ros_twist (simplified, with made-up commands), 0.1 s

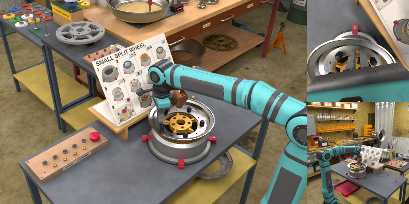R 549 201 96, 0 0 -100, 98 -22 0, 13. Base. Camera -378 736 986, 70 -38 -60, -46 -89 2

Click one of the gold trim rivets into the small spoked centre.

twist: {linear: {x: 0.000, y: 0.000, z: 0.000}, angular: {x: 0.00, y: 0.00, z: 0.00}}
gripper: {position: 0.028}
cmd_vel: {linear: {x: 0.000, y: 0.000}, angular: {z: 0.00}}
